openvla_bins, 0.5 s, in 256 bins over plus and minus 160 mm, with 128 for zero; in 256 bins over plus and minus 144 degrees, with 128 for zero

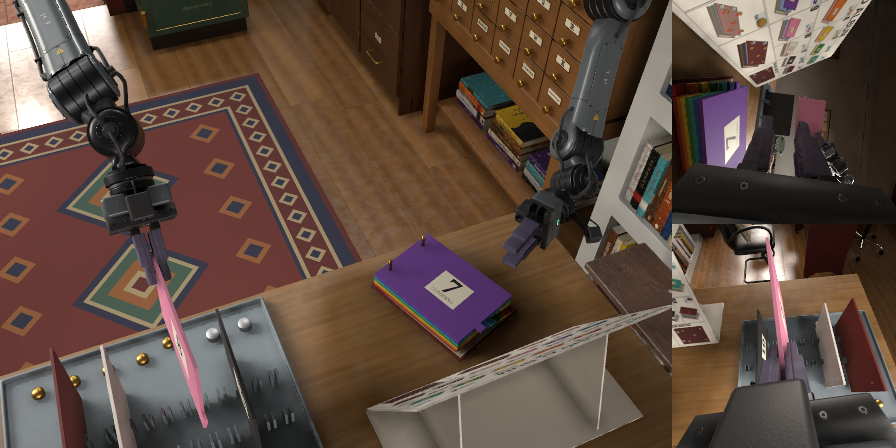R -253 72 993, 29 96 -1, -90 27 -33, 9. L 312 51 1236, -67 60 -43, -13 -67 -73, 28. Base. Camera 1081, -2 -68 -73

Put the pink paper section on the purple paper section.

220 93 127 121 105 128 0 85 116 49 142 128 123 75 128 128 128
